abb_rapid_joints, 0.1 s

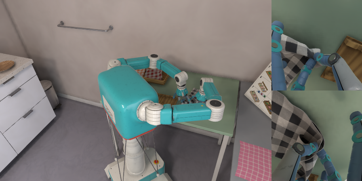R joints 81 46 -76 90 94 -78 -133, 494 -147 45, -4 14 -99, -98 -21 1, 0, tips 0 -4 122, 76 0 122, 0 6 121, -75 0 122. L joints 86 15 -72 87 79 -87 105, 413 -58 53, 6 -6 -100, -95 -30 -4, 0, tips 0 2 121, 75 0 122, 0 -10 121, -75 0 122. Torso joints 373. Base. Camera -340 -948 1095, 31 72 -62, 88 -46 -9
T_ROB_R: MoveAbsJ [81.0,46.3,-75.9,90.4,94.4,-77.6,-132.7], vmax, fine, tool0;
T_ROB_R: g_MoveTo 0.0;
T_ROB_R: Set_thumb [0.0,-3.8,122.0];
T_ROB_R: Set_index [75.6,0.0,121.8];
T_ROB_R: Set_middle [0.0,6.3,120.6];
T_ROB_R: Set_ring [-75.1,0.0,122.4];
T_ROB_L: MoveAbsJ [85.9,14.6,-71.7,86.8,79.0,-87.4,105.2], vmax, fine, tool0;
T_ROB_L: g_MoveTo 0.0;
T_ROB_L: Set_thumb [0.0,1.8,121.5];
T_ROB_L: Set_index [75.4,0.0,122.0];
T_ROB_L: Set_middle [0.0,-10.2,121.1];
T_ROB_L: Set_ring [-75.2,0.0,121.8];
Set_torso [373.0];
Set_base [0.0,0.0,0.0];

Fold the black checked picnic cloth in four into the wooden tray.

T_ROB_R: MoveAbsJ [80.7,47.0,-76.4,92.1,93.7,-77.9,-133.3], vmax, fine, tool0;
T_ROB_R: Set_thumb [0.0,12.2,110.6];
T_ROB_R: Set_index [75.0,0.0,121.4];
T_ROB_R: Set_middle [0.0,-13.7,106.6];
T_ROB_R: Set_ring [-75.2,0.0,122.3];
T_ROB_L: MoveAbsJ [85.9,13.5,-71.6,86.1,79.7,-87.9,105.5], vmax, fine, tool0;
T_ROB_L: Set_thumb [0.0,-15.7,107.9];
T_ROB_L: Set_index [75.5,0.0,121.4];
T_ROB_L: Set_middle [0.0,16.9,101.6];
T_ROB_L: Set_ring [-76.2,0.0,121.6];
Set_base [-0.2,0.0,0.0];
